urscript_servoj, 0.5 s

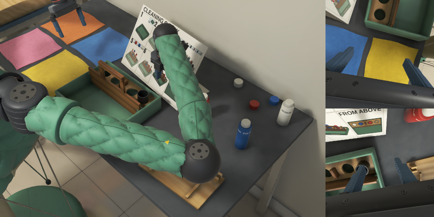R joints 91 85 -83 130 95 -96 59, 537 -458 983, 0 0 -100, -24 -97 0, 64. L joints 83 44 -72 125 102 -82 -21, 584 36 1025, -9 -39 -92, -98 22 0, 110. Torso joints 584. Base. Camera -373 -985 1929, 59 35 -72, 51 -86 0
servoj([1.5878, 1.4906, -1.4473, 2.2657, 1.6599, -1.6724, 1.0225]) # right
rq_move(106) # right
servoj([1.4545, 0.7682, -1.2518, 2.1875, 1.7854, -1.4254, -0.3724]) # left
rq_move(0) # left
set_torso([0.584])
set_base([0.000, 0.000, 0.0000])

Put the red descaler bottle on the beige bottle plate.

servoj([1.5503, 1.5464, -1.4201, 2.0949, 1.6274, -1.6786, 0.7939]) # right
rq_move(99) # right
servoj([1.4539, 0.7692, -1.2517, 2.1874, 1.7857, -1.4253, -0.3733]) # left
set_base([0.000, 0.000, -0.0002])
